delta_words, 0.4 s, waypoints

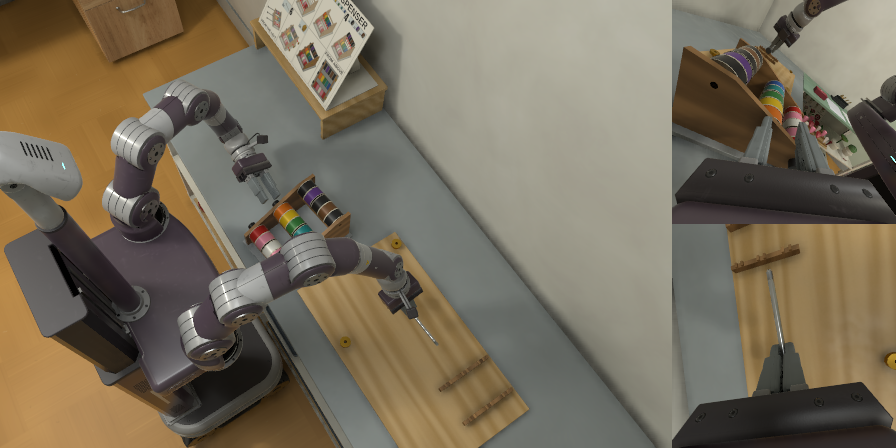R 226 1433 445, 36 91 -20, -79 19 -58, 7. L -151 1419 769, 54 22 -82, -68 -45 -57, 34. Base. Camera 1548, 2 90 43, 100 -2 0

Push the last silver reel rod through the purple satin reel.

R left 136 up 31 away 71 tipnear 2 tipright 2 close 7 L left 3 up 50 near 71 tipaway 8 tipright 9 B500500500
